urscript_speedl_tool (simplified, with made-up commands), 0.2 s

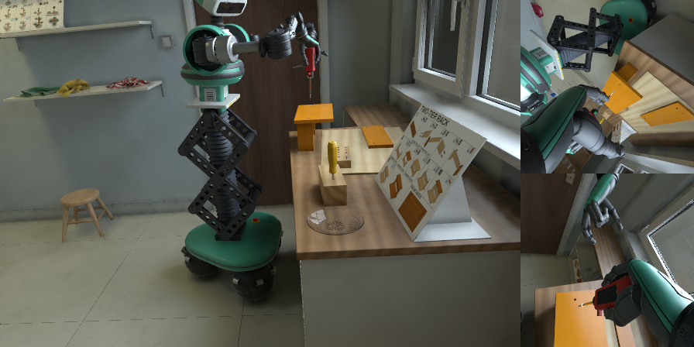R 209 188 1918, -1 100 1, 68 0 74, 33, tips -2 21 122, 22 65 124, 5 72 125, -12 78 121, -27 68 109. L 288 201 2092, 50 44 -74, 81 -54 22, 88, tips 15 5 124, 24 -98 125, 6 -98 125, -10 -40 66, -21 -39 60. Base. Camera 1291, -3 36 93, 100 9 0

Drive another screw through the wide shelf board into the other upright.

right: speedl(in_tool([0.031, 0.027, 0.064, 0.01, 0.00, -0.03]), a=5)
right: rq_move(208)
right: set_thumb([0.000, 0.000, 0.000])
right: set_index([0.000, 0.000, 0.000])
right: set_middle([0.000, 0.000, 0.000])
right: set_ring([0.000, 0.000, 0.000])
right: set_little([0.000, 0.000, 0.000])
left: speedl(in_tool([0.000, 0.000, 0.000, 0.00, 0.00, 0.00]), a=5)
left: rq_move(21)
left: set_thumb([0.000, 0.000, 0.000])
left: set_index([0.000, 0.000, 0.000])
left: set_middle([0.000, 0.000, 0.000])
left: set_ring([0.000, 0.000, 0.000])
left: set_little([0.000, 0.000, 0.000])
set_base([0.000, 0.000, 0.00])
